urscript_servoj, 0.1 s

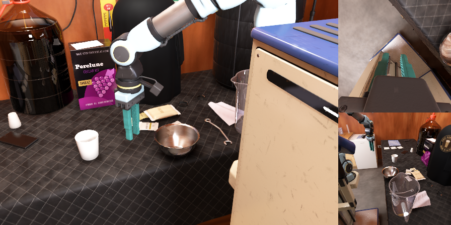R joints 23 3 -9 121 1 56 16, 482 -327 237, 1 0 -100, -75 -66 -1, 23. Torso joints 678. Camera 629 403 716, -29 -82 -49, -94 34 -1
servoj([0.4008, 0.0477, -0.1575, 2.1177, 0.0190, 0.9712, 0.2831])
rq_move(183)
set_torso([0.678])

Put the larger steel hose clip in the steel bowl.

servoj([0.4757, 0.0570, -0.2227, 2.1441, 0.0152, 0.9353, 0.2671])
